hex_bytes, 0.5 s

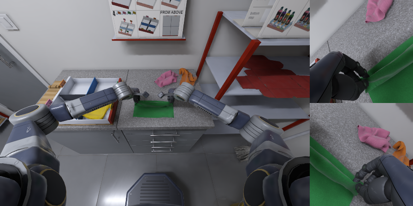R 105 573 455, 0 100 -1, -11 1 99, 0, tips 16 47 122, 26 55 125, 3 47 122, -10 43 56, -22 42 51. L -118 574 460, 0 100 0, -12 0 -99, 0, tips 19 -47 122, 26 -58 127, 5 -44 120, -10 -43 56, -22 -42 51. Base. Head 0 52. Camera 634, 0 79 61, 100 0 0

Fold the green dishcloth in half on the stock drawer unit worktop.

83D6639B780080281DFFF8008008008008008008008008008008008008008008008219A59A8800800800FFF800800800800800800800800800800800800800800800800800800800800
